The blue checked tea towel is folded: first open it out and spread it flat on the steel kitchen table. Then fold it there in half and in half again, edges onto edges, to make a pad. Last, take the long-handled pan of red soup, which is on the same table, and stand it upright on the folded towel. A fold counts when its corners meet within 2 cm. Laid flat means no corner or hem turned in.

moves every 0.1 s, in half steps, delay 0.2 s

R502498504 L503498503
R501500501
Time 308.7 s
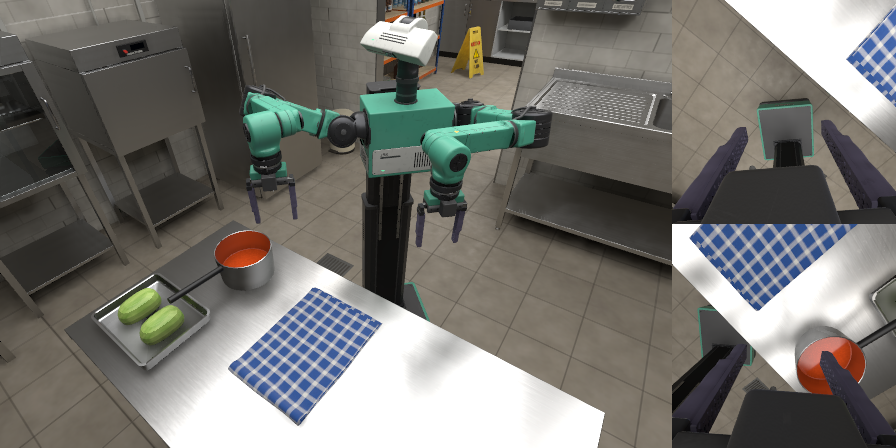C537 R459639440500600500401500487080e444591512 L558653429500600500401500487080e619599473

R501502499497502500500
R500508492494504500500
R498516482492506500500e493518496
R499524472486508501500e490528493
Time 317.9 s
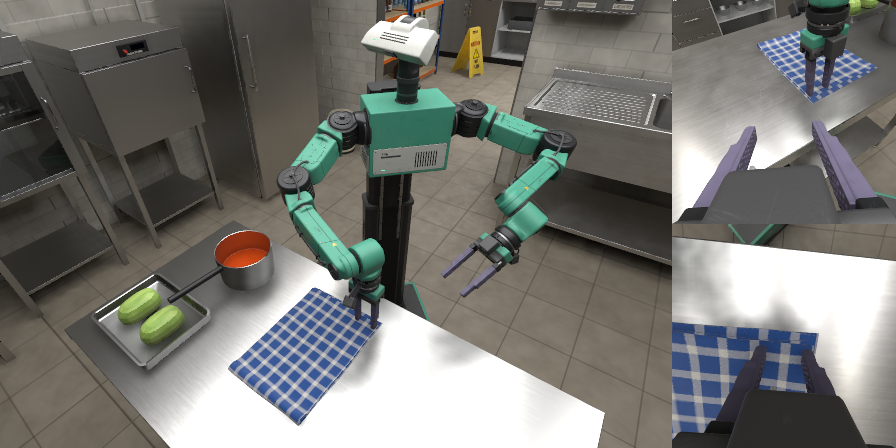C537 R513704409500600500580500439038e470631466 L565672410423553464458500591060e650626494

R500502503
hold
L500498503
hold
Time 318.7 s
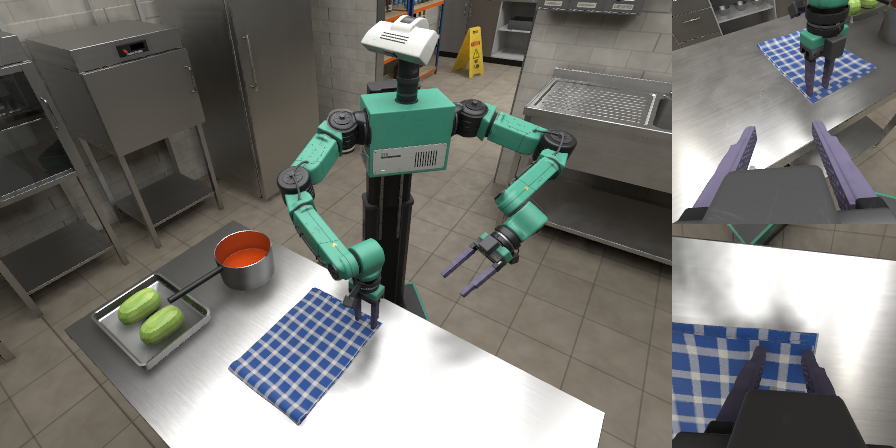C537 R513704409500600500580500439038e470632466 L565672411423553464458500591060e650626494

R499502504500500500490
R499502501500500500490
R499502501500500500494
hold
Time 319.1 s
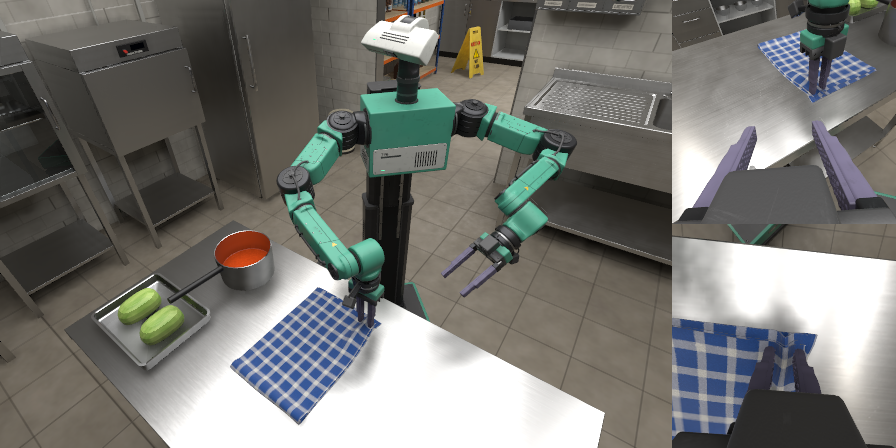C537 R513704409500600500580500439019e470632466 L565672411423553464458500591060e650626494

R500502503500500500493
R500502503500500500493
R499502501
hold
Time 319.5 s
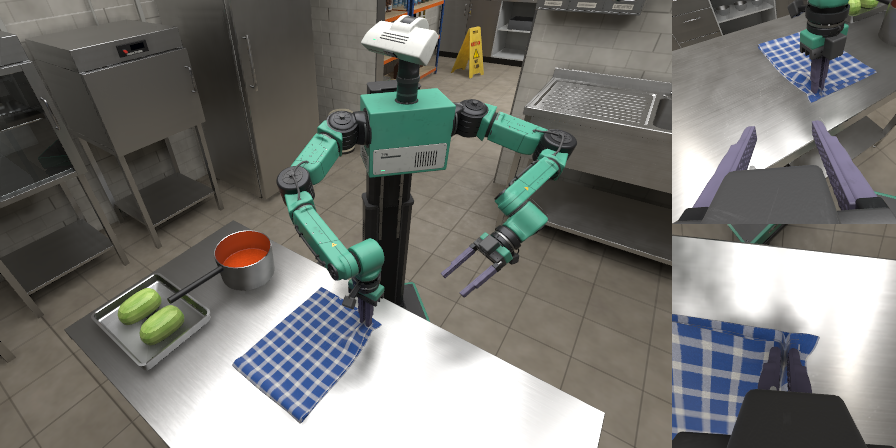C537 R513704409500600500580500439007e470632466 L565672410423553464458500591060e650626494

R500502503
hold
hold
R500502503500500500508
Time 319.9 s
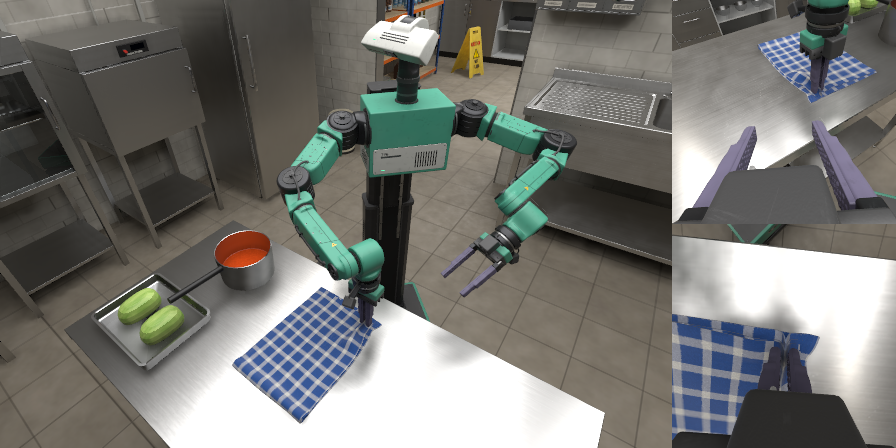C537 R513704409500600500580500439007e470632466 L565672411423553464458500591060e650626494

R499502501500500500517
R499502501
R500502503500500500509
hold
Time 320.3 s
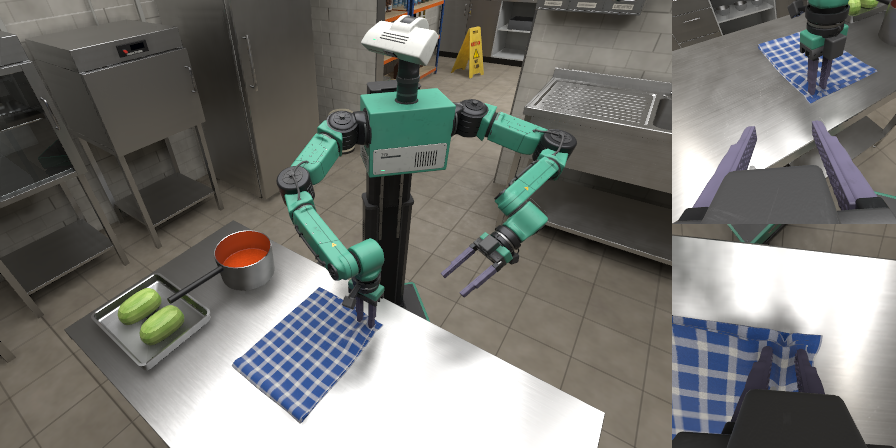C537 R513704409500600500580500440024e470632466 L565672411423553464458500591060e650626494

R499502501500500500510
hold
R499502504
hold
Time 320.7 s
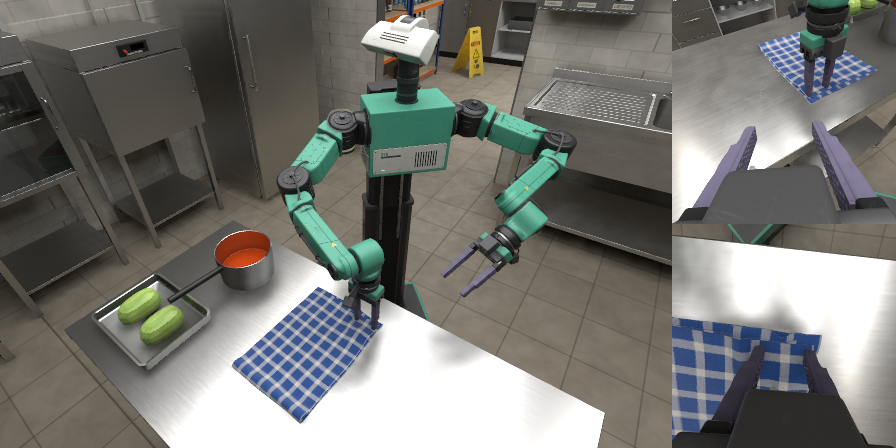C537 R513704409500600500580500440042e470632466 L565672410423553464458500591060e650626494

hold
hold
R499500501
R499500501499500501495
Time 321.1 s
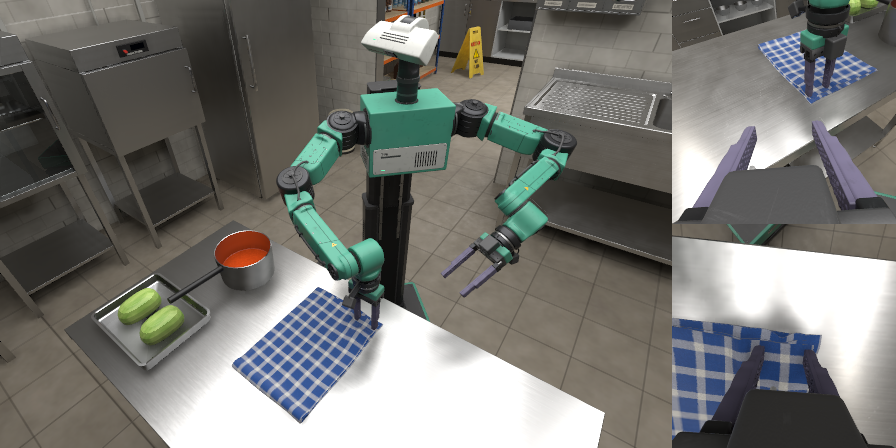C537 R513704409500600500580500440042e470632466 L565672410423553464458500591060e650626494

hold
R497500503500500500500
hold
R500502503500500500496
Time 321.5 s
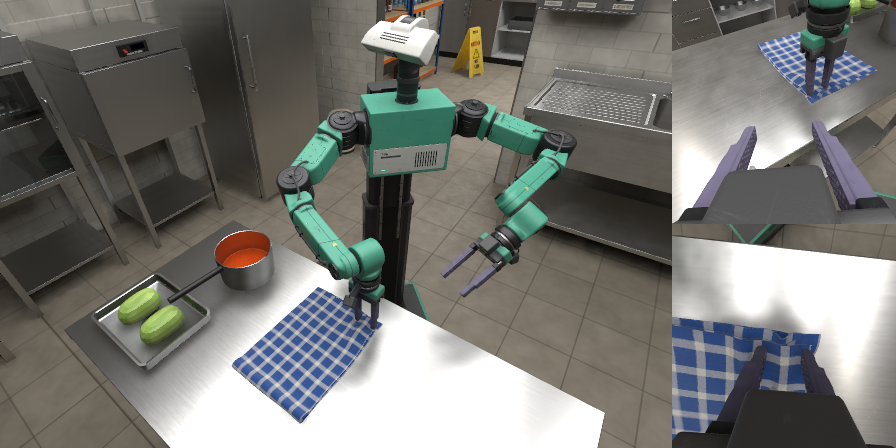C537 R513704409500600500580500440037e470632466 L565672410423553464458500591060e650626494

R499500501
R499500501500500500496
hold
hold
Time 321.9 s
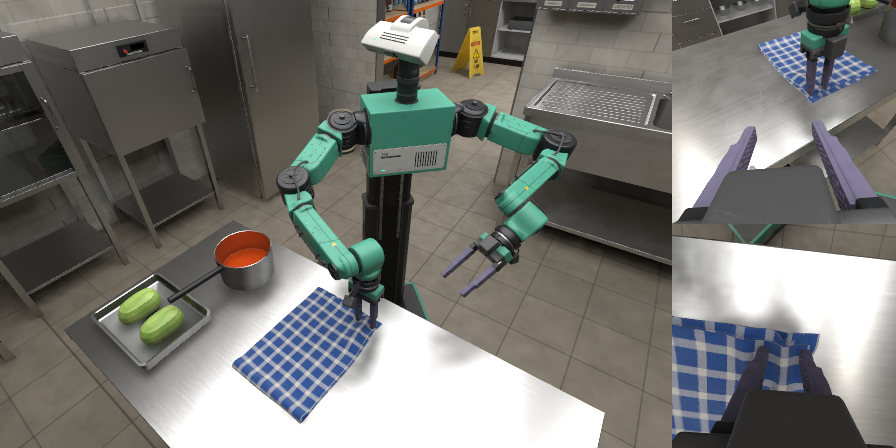C537 R513704409500600500580500440029e470632466 L565672410423553464458500591060e650626494

R500500503
hold
hold
R503502503500500500506
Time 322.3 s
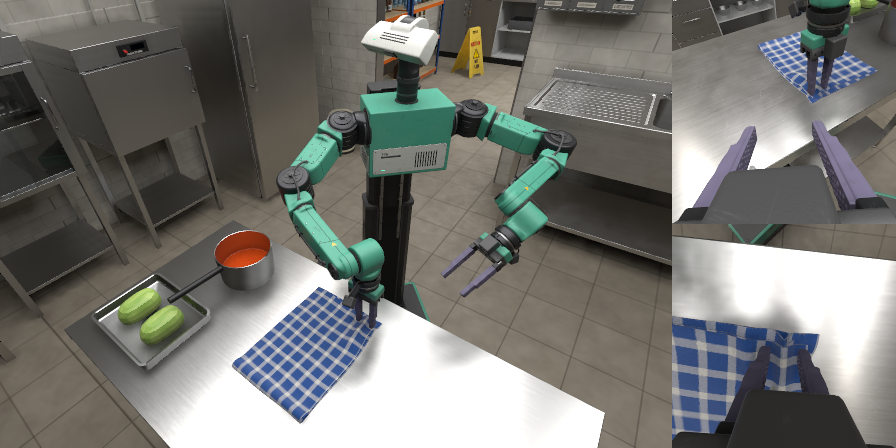C537 R513704409500600500580500440029e470632466 L565672410423553464458500591060e650626494

R504504504500500500512
R507502504
R510502504
R512502505
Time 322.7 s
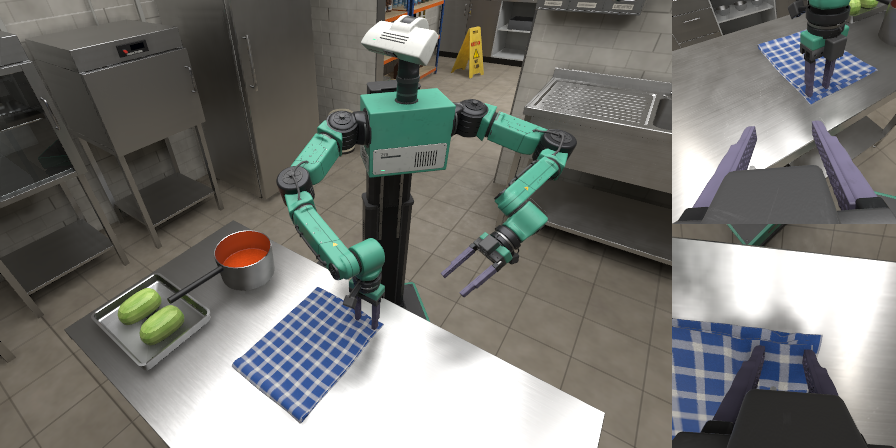C537 R514704409500600500580500439041e470632466 L565672411423553464458500591060e650626494

R512502505
R509502505
hold
R503494503
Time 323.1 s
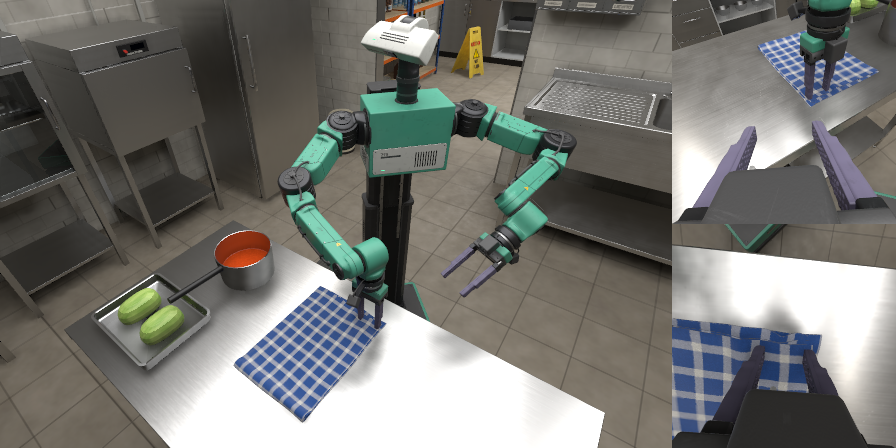C537 R515704410500600500580500439041e471632465 L565672410423553464458500591060e650626494

R503486503500500500496
R500478503
R500474503500500500497
R500482503
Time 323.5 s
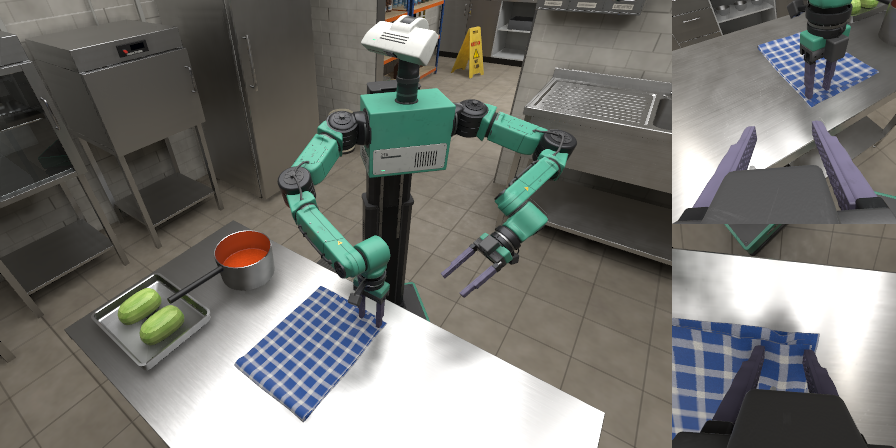C537 R516702410500600500580500440041e471631465 L565672410423553464458500591060e650626494

R500492503
hold
hold
hold
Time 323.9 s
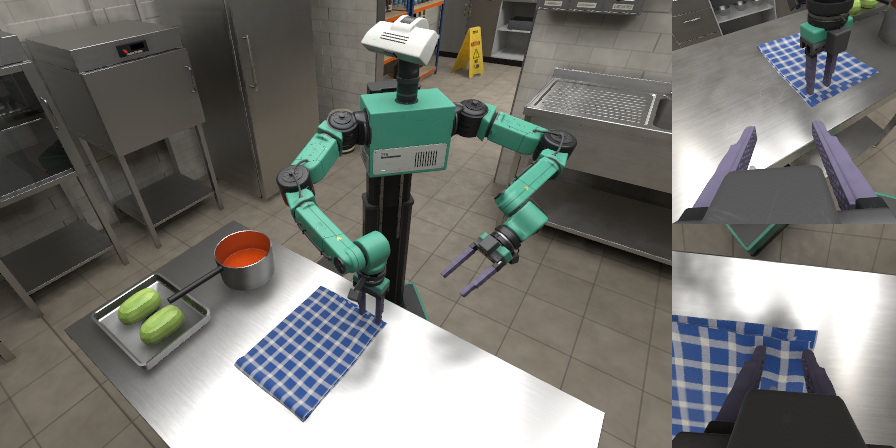C537 R516699410500600500580500440038e470630465 L565672410423553464458500591060e650626494

hold
R501498501500486500500
R501498499500468500500
R501498496500444500500
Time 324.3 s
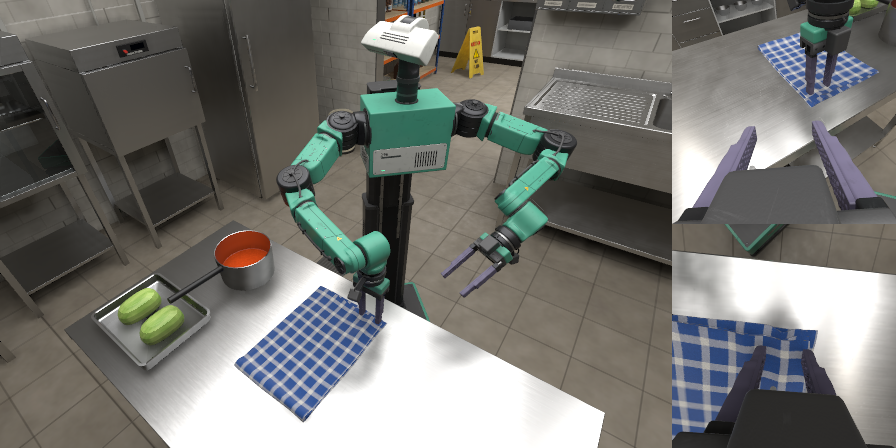C537 R516699410500600500580500441038e470630465 L565672410423553464458500591060e650626494

R501498493500424500500
R500498492500414500500
R501498493500412500500
R501498493499410499500
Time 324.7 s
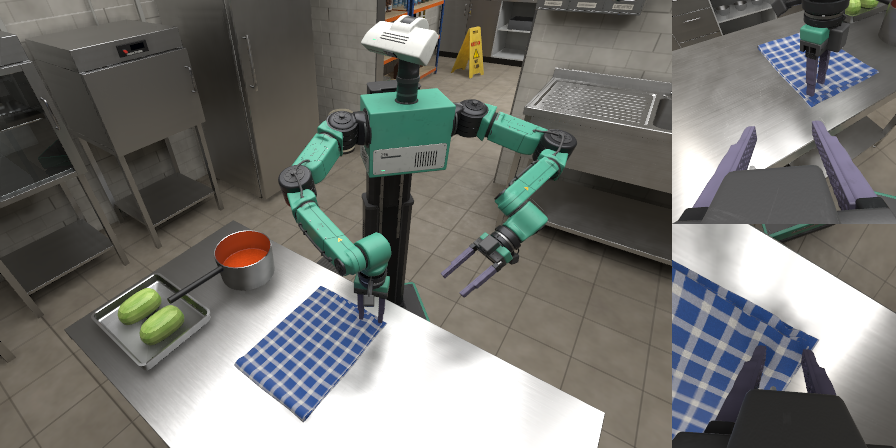C537 R517699408500600500598500483038e471630464 L565672410423553464458500591060e650626494

R501498493499410499500
R500498492500412500500
R501498493500416500500
R501498496500434500500
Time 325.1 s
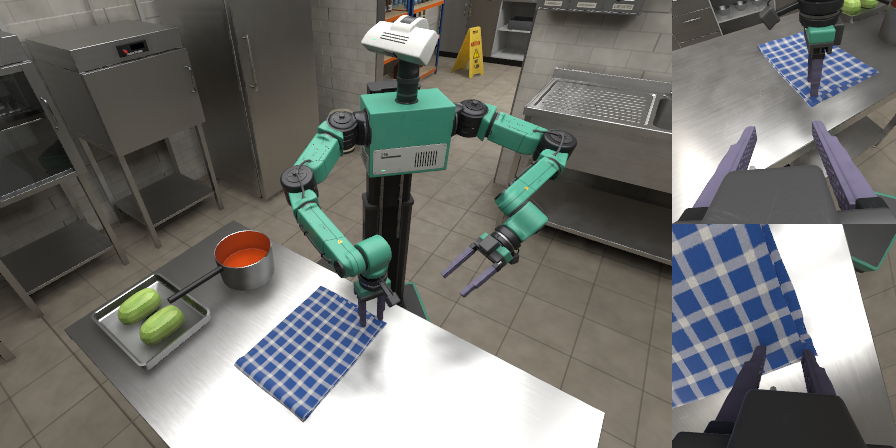C537 R517699406500600500588500547038e473629464 L565672410423553464458500591060e650626494

R501498499500458500500
R500498500500480500500
hold
hold
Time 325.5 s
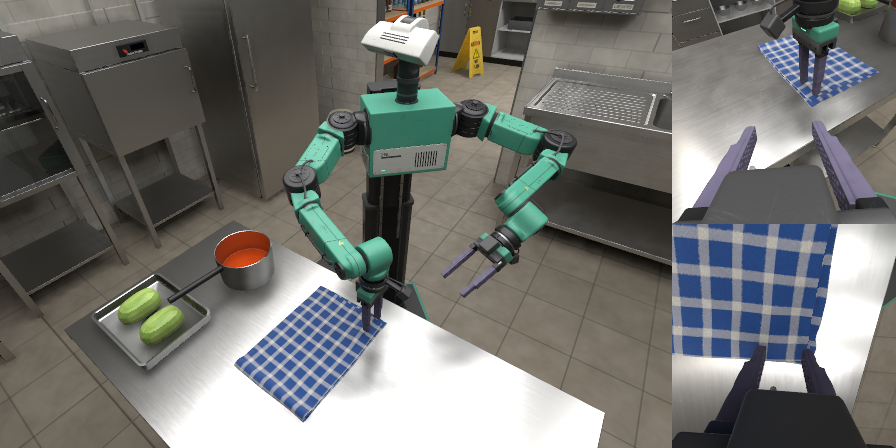C537 R517699405500600501561500579038e474629463 L565672410423553464458500591060e650626494

R500500503499500499500
R500510503
R500522503
R500528503
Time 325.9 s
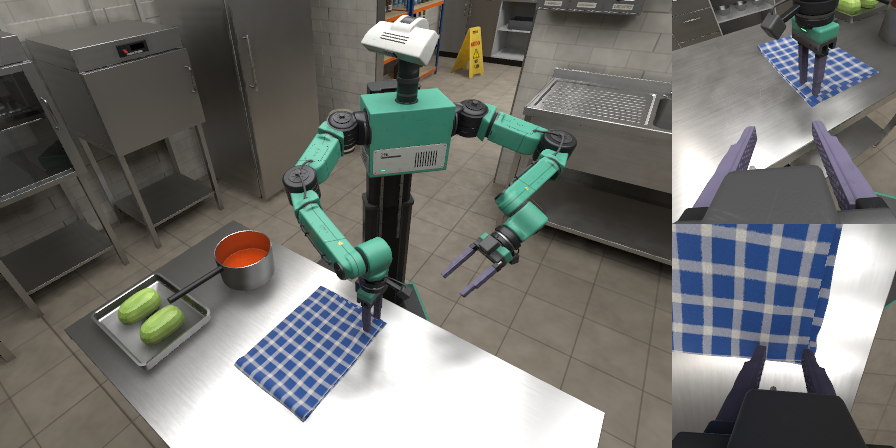C537 R517700405500600500560500580038e474629463 L565672410423553464458500591060e650626494

R499526501
R500510503
R499504504
R499504501
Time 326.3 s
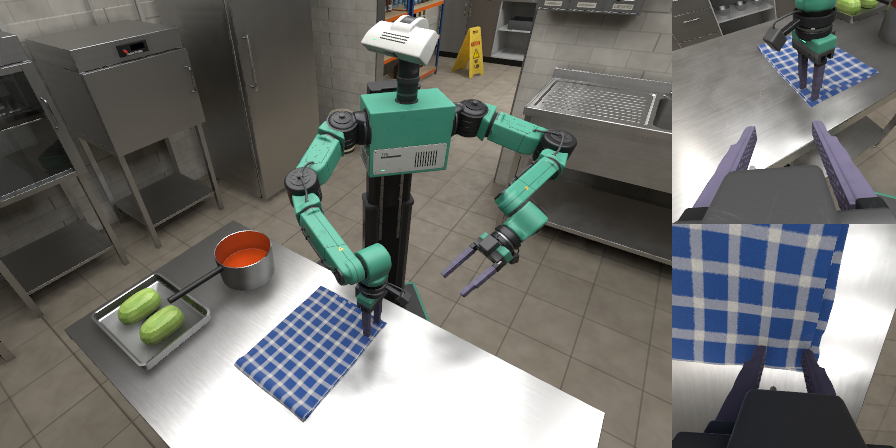C537 R517704405501600500560500580038e475631463 L565671411423553464458500591060e650626494

hold
R499506501
hold
hold
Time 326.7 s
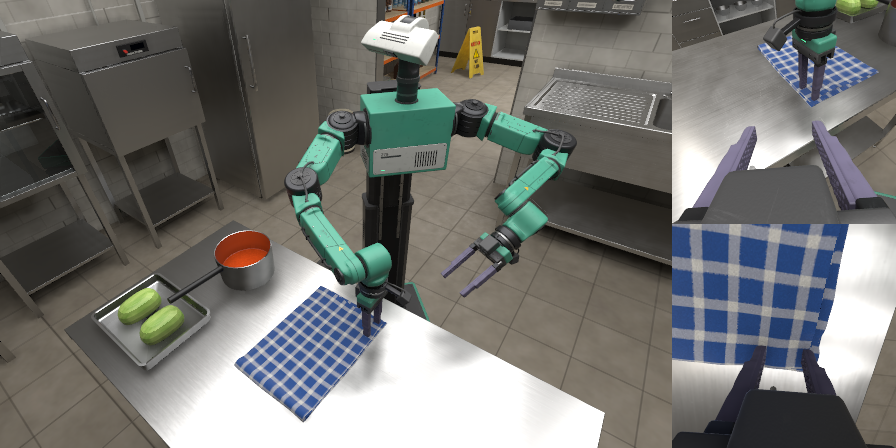C537 R517704405500600500560500580038e475631463 L565672411423553464458500591060e650626494

hold
R499506501501500501492
R500506500501500501490
R499506501
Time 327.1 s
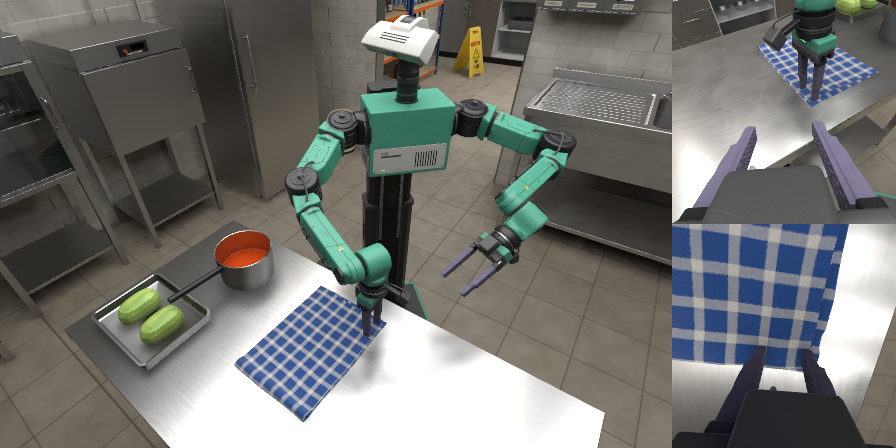C537 R517704405500600500560500580038e475631463 L565671411423553464458500591060e650626494

R499506504500500500497
hold
hold
R499506504500500500491
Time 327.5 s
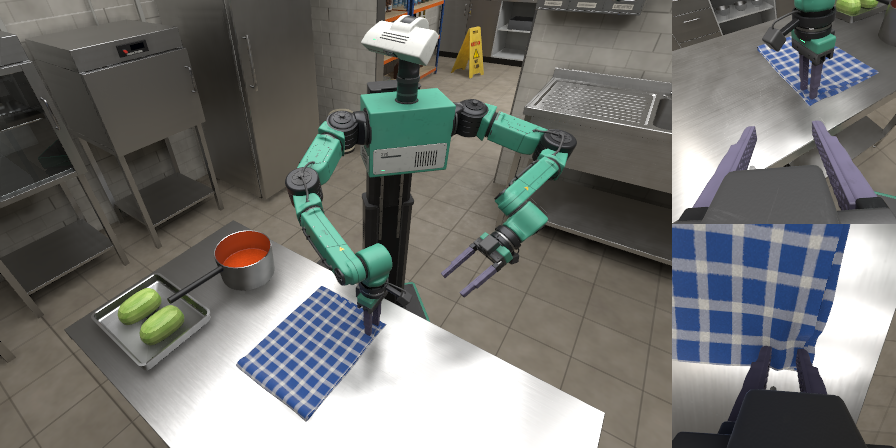C537 R517704405500600500560500580027e476631463 L565672411423553464458500591060e650626494

R500506503500500500490
R499506501500500500495
R497506503500500500491
R497506503501500501493
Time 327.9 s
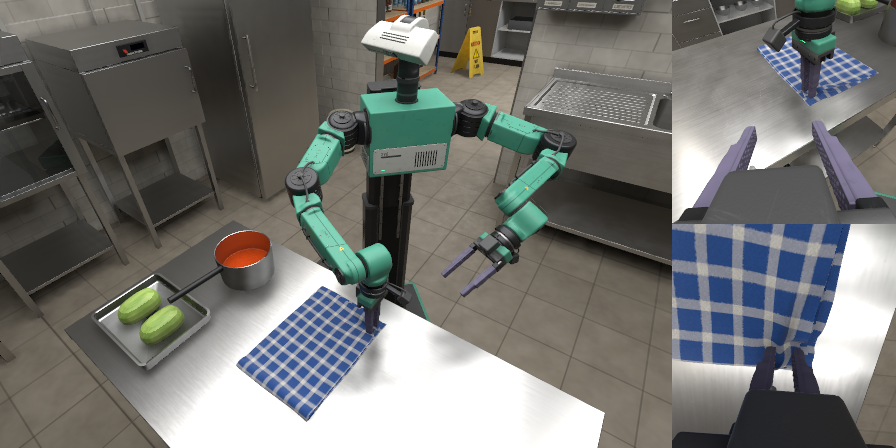C537 R517704405500600500560500580014e475631463 L565671411423553464458500591060e650626494

R500506503
R499506504500500500495
hold
hold
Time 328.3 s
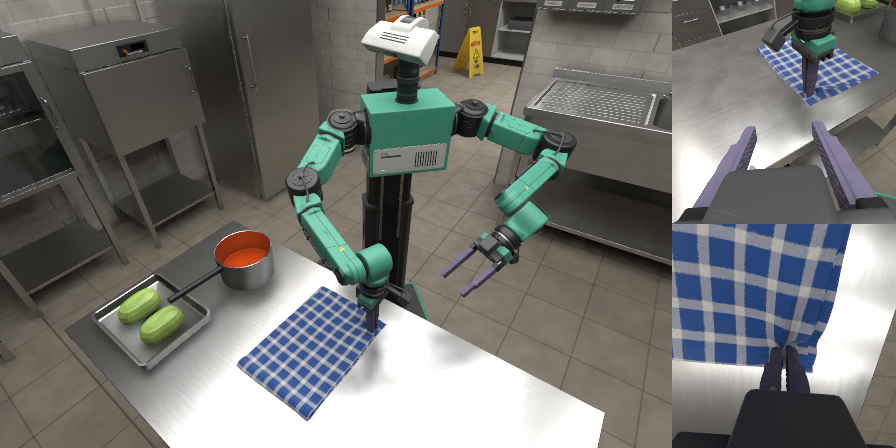C537 R517704405500600500560500580002e476631462 L565671411423553464458500591060e650626494

hold
R499504504
R497498506
R496488504
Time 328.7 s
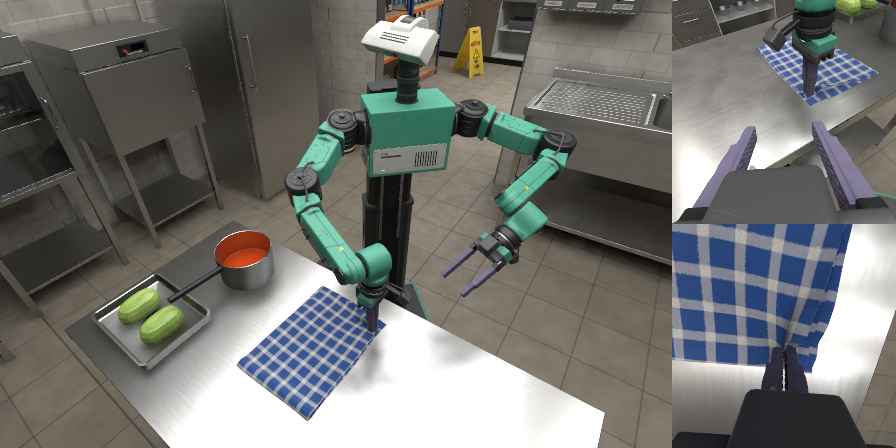C537 R517704405500600499560500580002e475631463 L565671411423553464458500591060e650626494

R497468503501498501500
R499448504500496500500
R499432504500494500500 L500498503499500501500
R497422506500492500500
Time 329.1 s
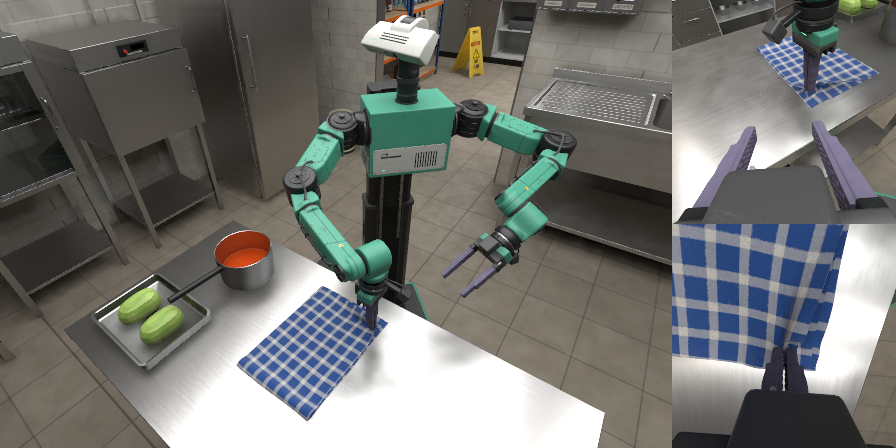C537 R517701405500600500559500581002e474630463 L565672410423553464458500591060e650626494

R494410503496490502500
R493400502489486503500
R490388502483482506500
R489380503482480508500 L499498504
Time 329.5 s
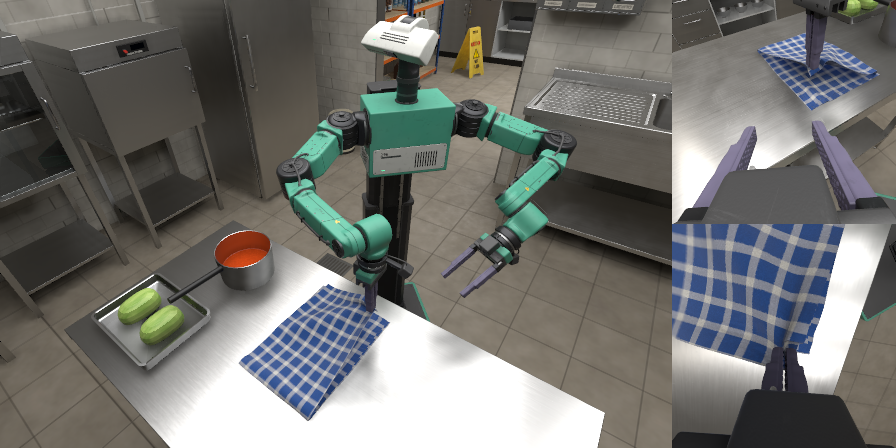C537 R516682405499600497553503585002e471624463 L565672410423553464458500591060e650626495

R489378503481478509500
R487378502478478509500
R484376499476480514500
R482376499475482518500
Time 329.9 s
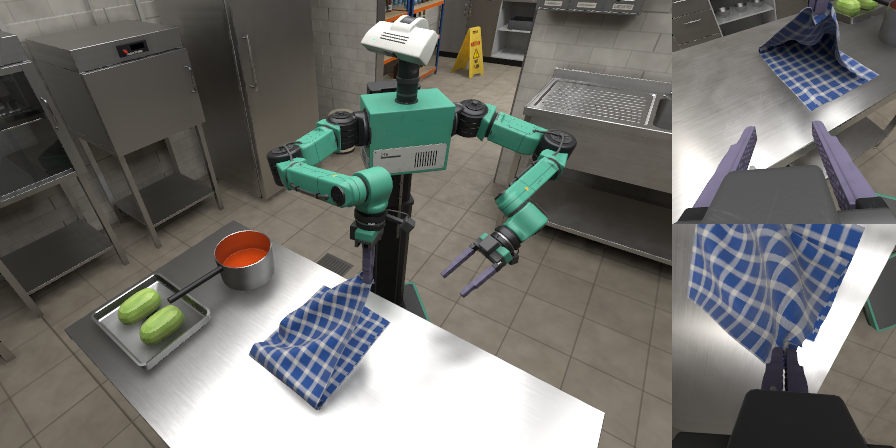C537 R513656405495598481539519590002e466614466 L565672410423553464458500591060e650626495

R477376498471484522500
R474376498468486525500
R474376498468486525500
R474374498470486527500e502440521
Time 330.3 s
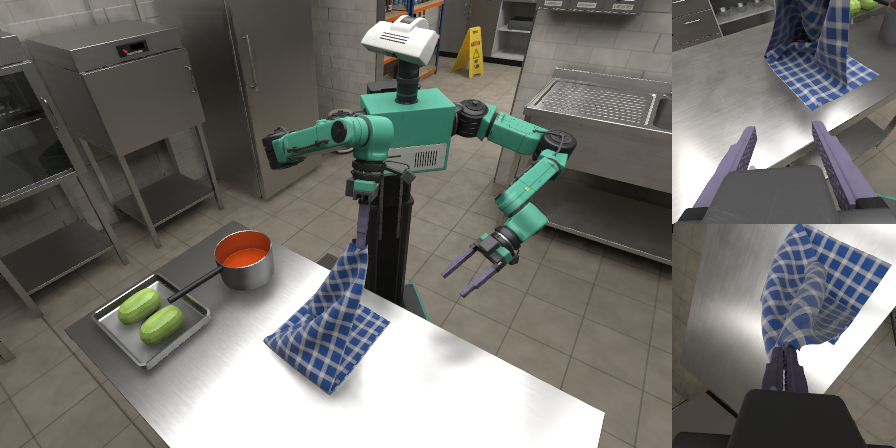C537 R509633405488592464525538589002e465604468 L565672410423553464458500591060e650626495

R474374498468486528500
R476372497467486527500
R479374497467488527500
R480374495469490531500
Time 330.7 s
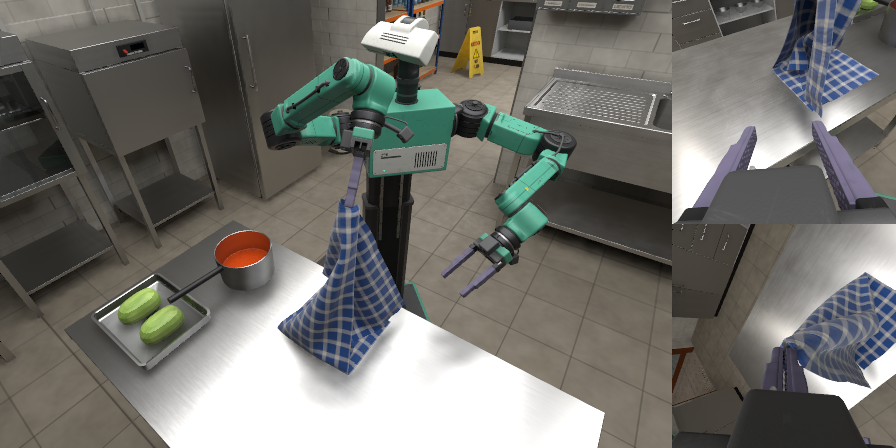C537 R503602404475575439503563577002e464593473 L565672410423553464458500591060e650626495

R483380492472494536500
R487384491473500541500
R491386492473502543500
R494386492475502542500
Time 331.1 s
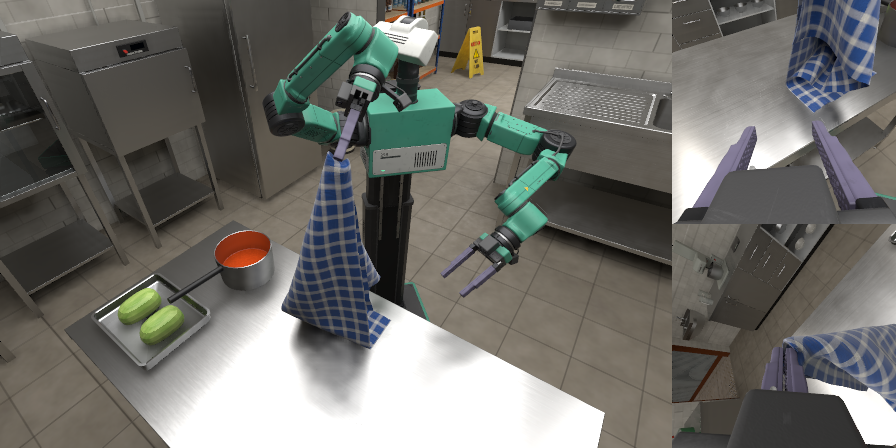C537 R499576402463553424482576562002e467584476 L565672410423553464458500591060e650626495

R493398493476502538500
R493414496479502532500
R494440497487500523500
R497462500492500514500
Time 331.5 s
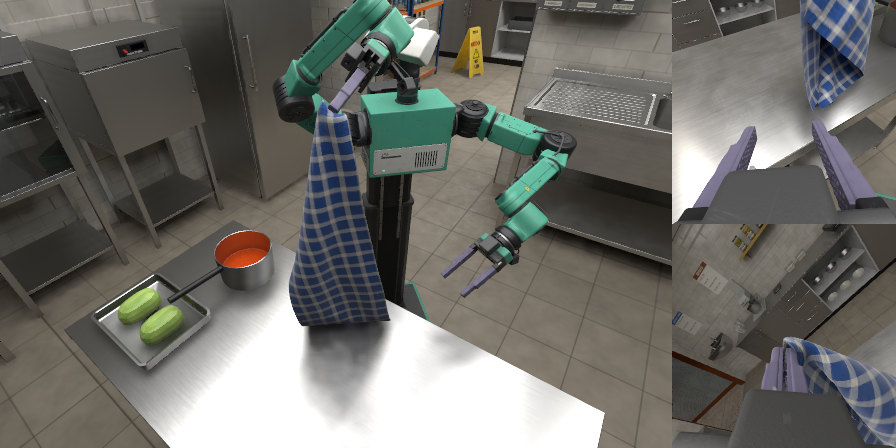C537 R497553400450527418460577550002e473576478 L565672410423553464458500591060e650626495

R499484501
R499494501
hold
hold
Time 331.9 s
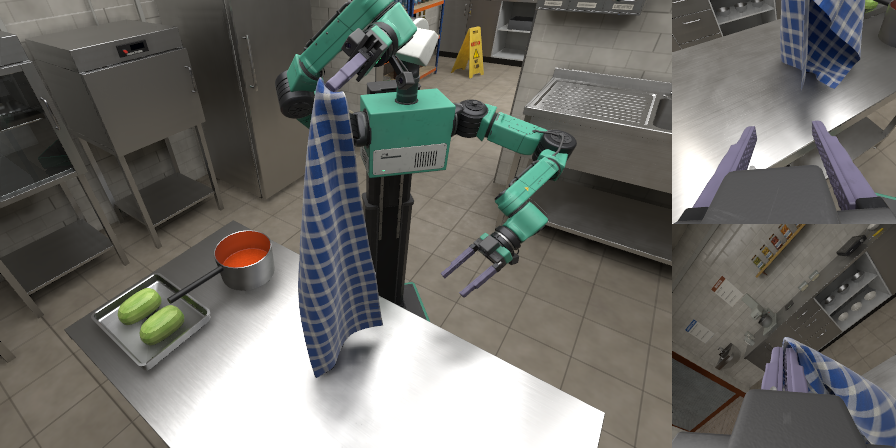C537 R497546399447518417453575546002e475574479 L565672410423553464458500591060e650626495

hold
R500500503499500501500
hold
hold
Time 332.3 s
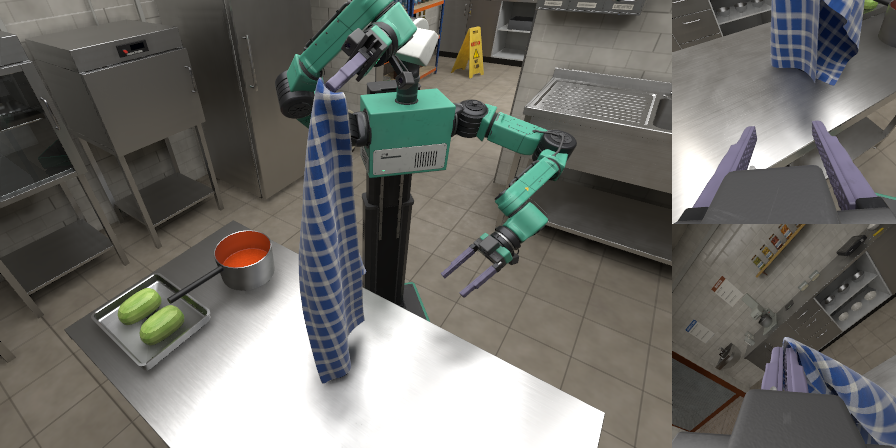C537 R497546399447518417453575546002e475574479 L565672410423553464458500591060e650626495

hold
hold
R500498506
hold
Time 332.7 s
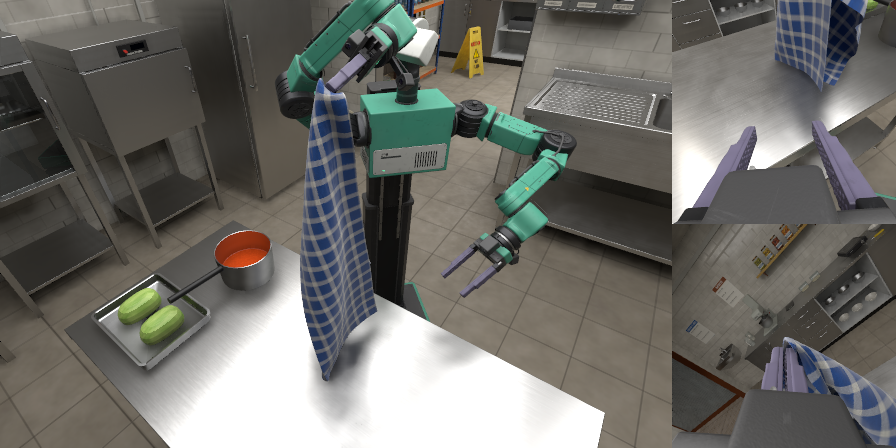C537 R497547399447517417453575546002e475574479 L565672410423553464458500591060e650626495

hold
hold
hold
hold
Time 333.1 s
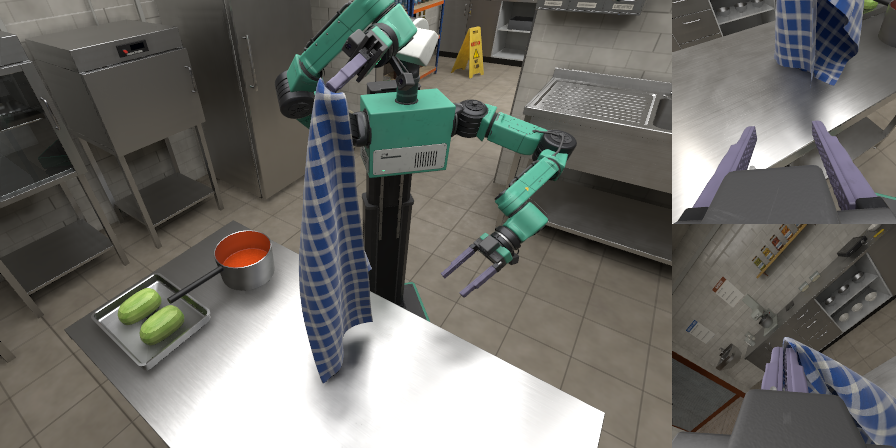C537 R497547399447517417453575546002e475574479 L565672410423553464458500591060e650626495

hold
hold
hold
hold
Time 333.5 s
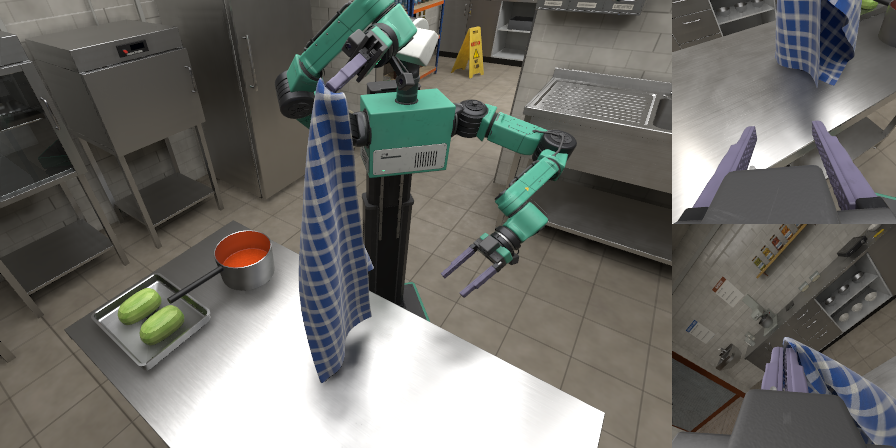C537 R497547399447517417453575546002e475574479 L565672410423553464458500591060e650626495

hold
hold
hold
hold
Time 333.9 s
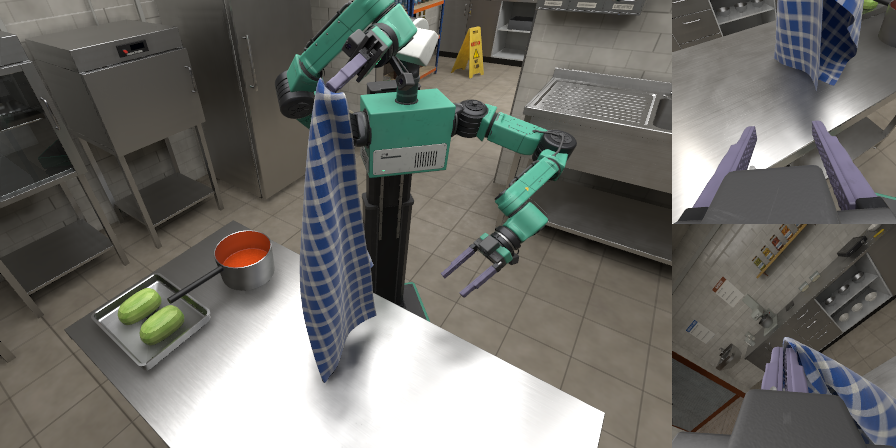C537 R497547399447517417453575546002e475574479 L565672410423553464458500591060e650626495

hold
hold
hold
hold
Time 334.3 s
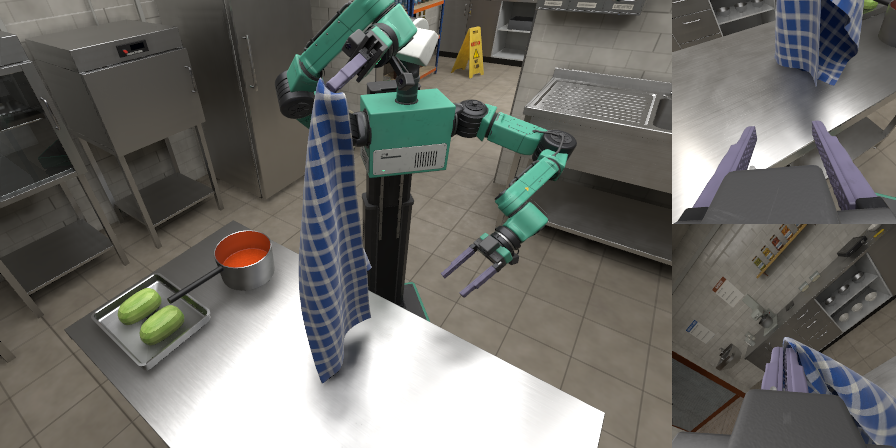C537 R497547399447517417453575546002e475574479 L565672410423553464458500591060e650626495

hold
hold
hold
hold
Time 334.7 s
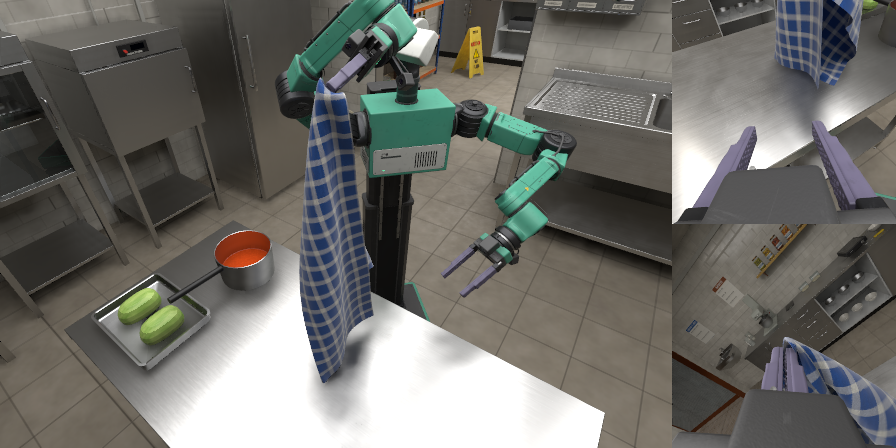C537 R497547399447517417453575546002e475574479 L565672410423553464458500591060e650626495

hold
hold
hold
hold
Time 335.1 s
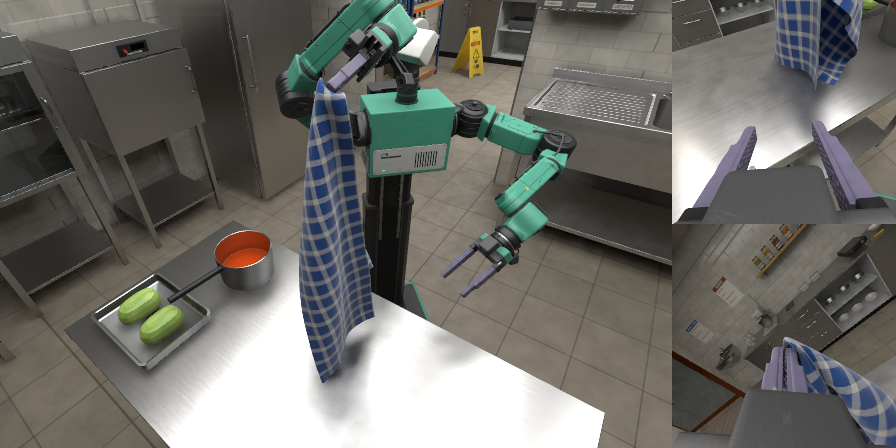C537 R497547399447517417453575546002e475574479 L565672410423553464458500591060e650626495

hold
hold
hold
hold
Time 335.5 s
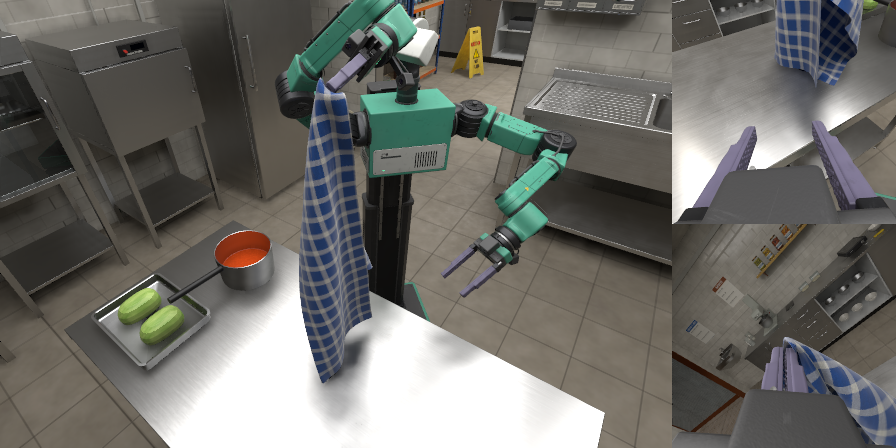C537 R497547399447517417453575546002e475574479 L565672410423553464458500591060e650626495

hold
hold
hold
hold
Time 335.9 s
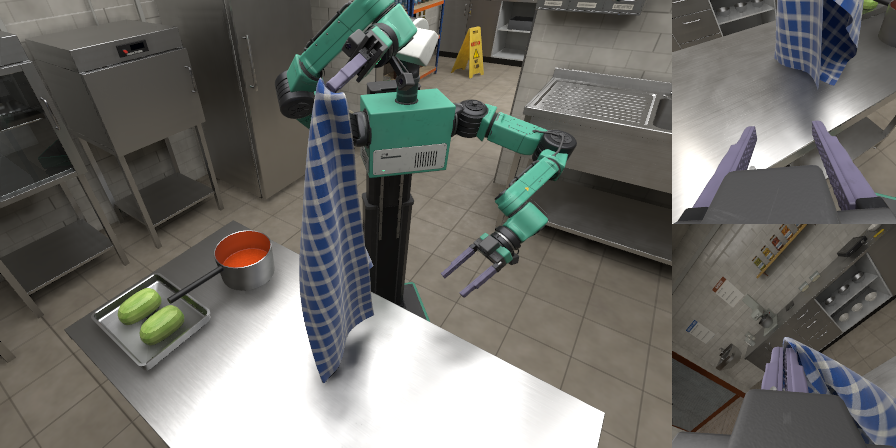C537 R497547399447517417453575546002e475574479 L565672410423553464458500591060e650626495

hold
hold
hold
hold
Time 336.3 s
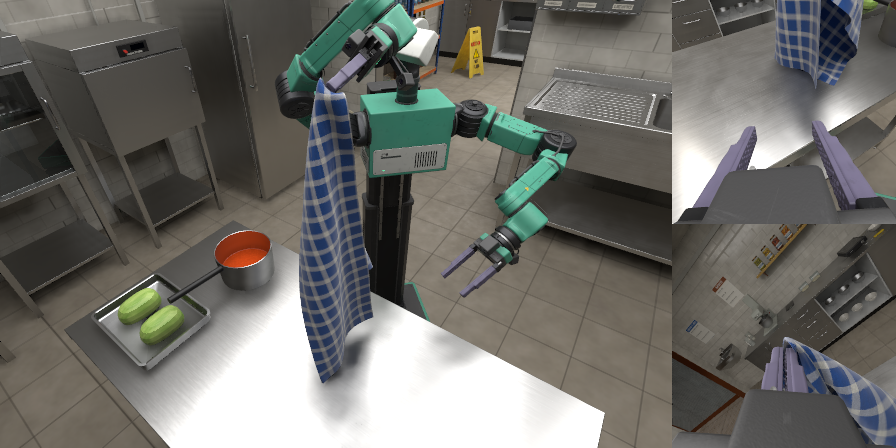C537 R497547399447517417453575546002e475574479 L565672410423553464458500591060e650626495

L486506509
L470518518497498503500
L449532529496494504500
L432542535496492507496
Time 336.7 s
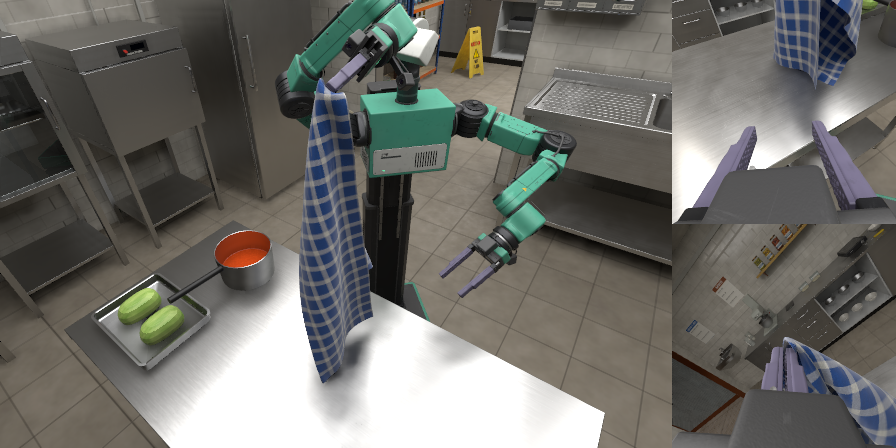C537 R497547399447517417453575546002e475574479 L563673411423552464458500591060e650626494

L421544538496494510500
L418542538495496512500e471594511
L422536523495494509500e457606511
R500498503 L428532498e445580495
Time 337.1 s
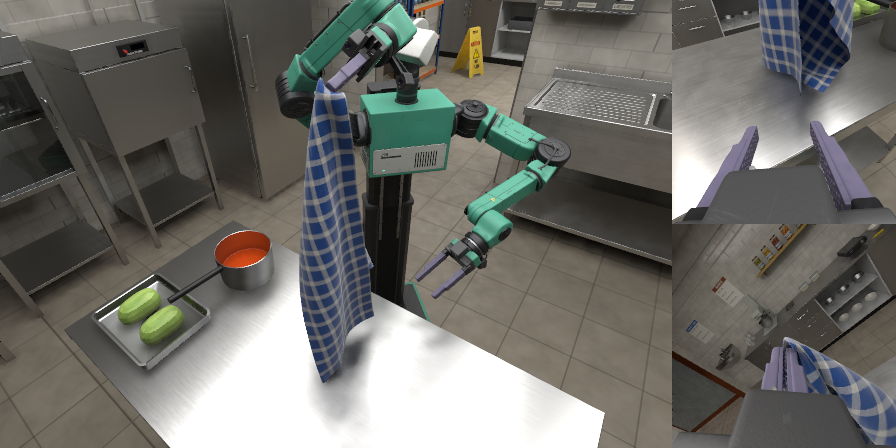C537 R497547399447517417453575546002e475574479 L548682418422547460454500589056e648632493

L436522484
L454514482
L474506487
L491502495
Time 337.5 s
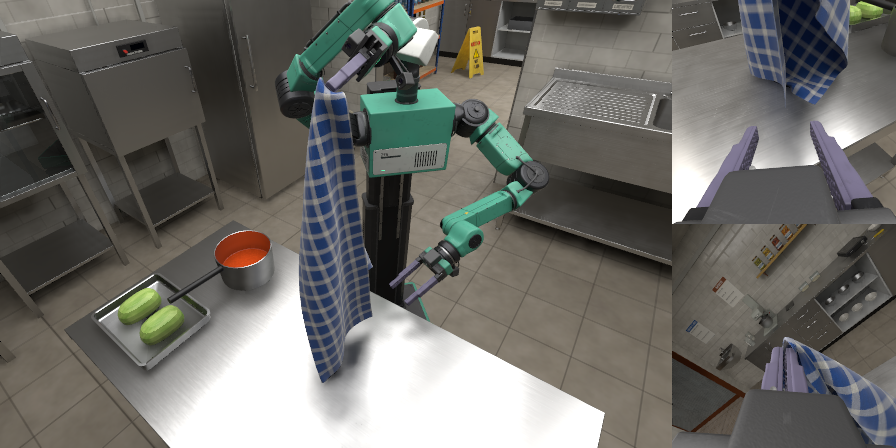C537 R497546399447517417453575546002e475574479 L533688418421544457452500588056e637649492

hold
hold
hold
hold
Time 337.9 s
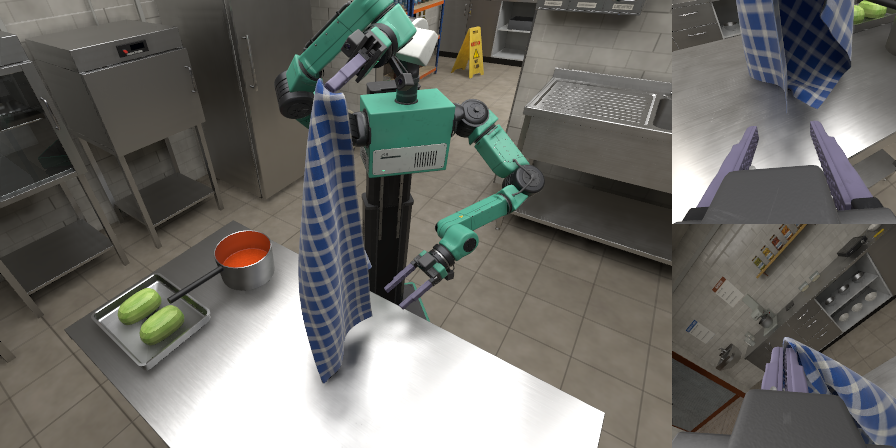C537 R497547399447517417453575546002e475574479 L531689416421544457452500588056e634651491

hold
hold
L500498503
hold
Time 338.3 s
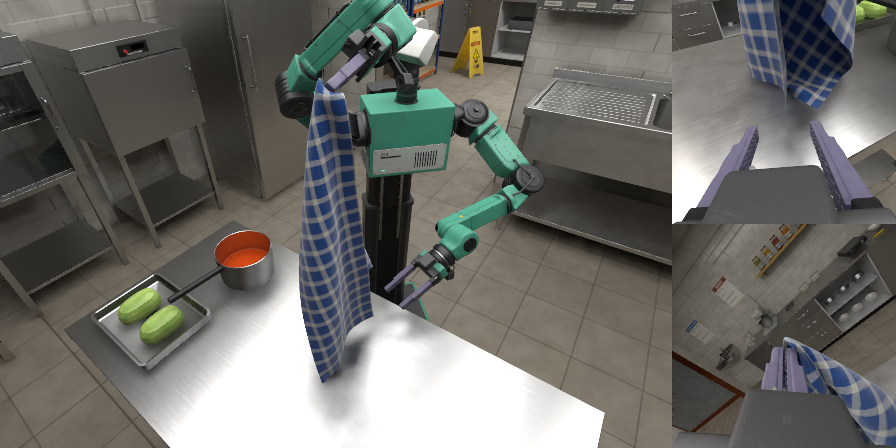C537 R497547399447517417453575546002e475574479 L531689416421544457452500588056e634651491

hold
hold
hold
hold
